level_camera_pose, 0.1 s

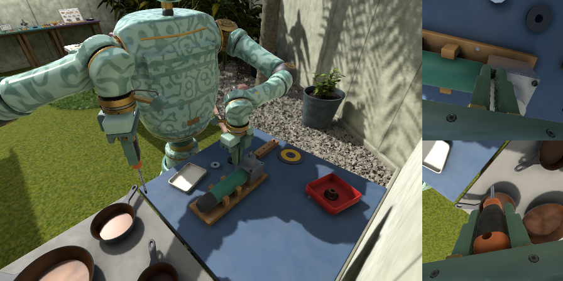R -195 314 393, -2 100 -1, 14 -1 -99, 30. L 64 499 574, 0 100 0, 73 0 68, 7. Base. Camera 585, -3 58 81, 100 5 0
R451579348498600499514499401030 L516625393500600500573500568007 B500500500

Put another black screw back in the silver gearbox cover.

R451579348498600499514499401000 L516625393500600500573500568000
